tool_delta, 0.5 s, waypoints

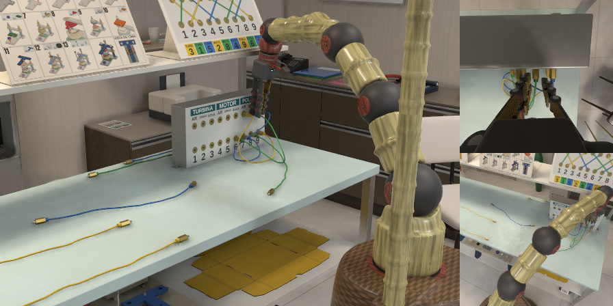R 102 498 2049, -14 98 13, 68 0 74, 23. Base. Camera 1467, 0 30 95, 100 0 0

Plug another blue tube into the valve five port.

R466451463498499514521 B500500500
